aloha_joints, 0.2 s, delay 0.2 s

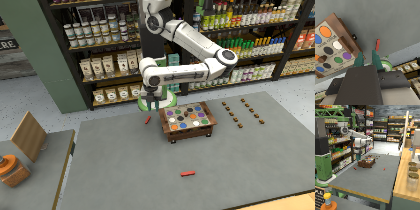R joints -48 69 100 133 -68 -97 -67, 586 -98 120, 0 0 -100, -31 -95 0, 28. Torso joints 507. Base. Camera 1214 -148 689, -75 9 -66, 17 98 -7
[-0.838, 1.210, 1.753, 2.313, -1.185, -1.689, -1.176, 0.30, 0.507, 0.000, 0.000, 0.000]

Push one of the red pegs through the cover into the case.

[-0.694, 1.152, 1.865, 2.237, -1.060, -1.615, -1.047, 0.30, 0.507, 0.000, 0.000, 0.000]
